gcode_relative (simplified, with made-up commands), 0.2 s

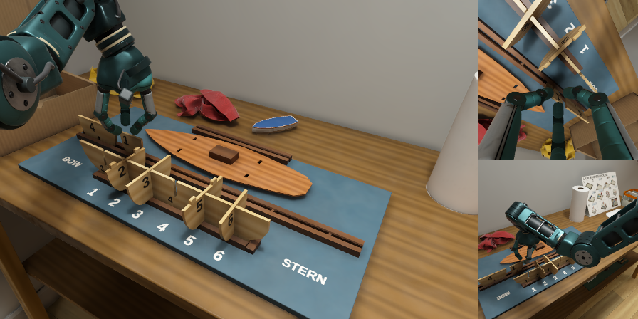R 275 413 124, -12 15 -98, -84 52 18, 20, tips 0 -18 152, 16 9 153, -16 9 152. Camera 290 -215 452, 28 78 -56, 95 -32 3

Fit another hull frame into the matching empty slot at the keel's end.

G91 G1 X0.9 Y21.4 Z-0.3 A0.0 B4.5 C-12.3 S20.0
